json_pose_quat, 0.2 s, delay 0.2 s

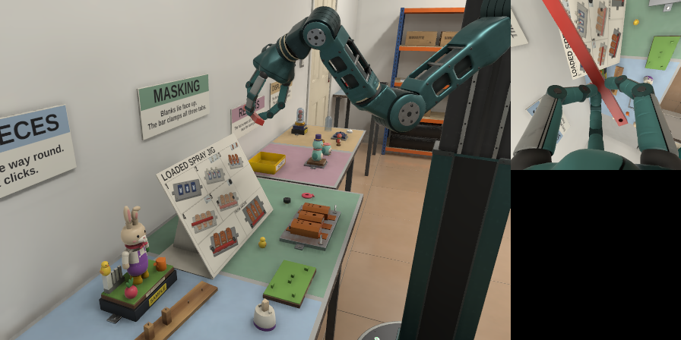R 389 -499 418, 13 -44 -89, 49 81 -33, 9, tips 0 -6 146, 21 12 152, -7 4 150. Base. Camera 1155 -77 601, -82 -44 -36, -48 88 0
{"arm": {"position": [0.389, -0.499, 0.418], "rotation": [0.117, 0.233, 0.944, -0.204], "gripper": 0.009, "thumb": [0.000, -0.006, 0.146], "index": [0.021, 0.012, 0.152], "middle": [-0.007, 0.004, 0.150]}, "base": [0.000, 0.000, 0.000]}

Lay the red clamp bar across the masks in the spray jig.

{"arm": {"position": [0.390, -0.499, 0.418], "rotation": [0.117, 0.232, 0.944, -0.204], "gripper": 0.000, "thumb": [0.000, 0.001, 0.142], "index": [-0.007, -0.004, 0.136], "middle": [0.016, -0.009, 0.133]}, "base": [-0.091, 0.001, -0.016]}
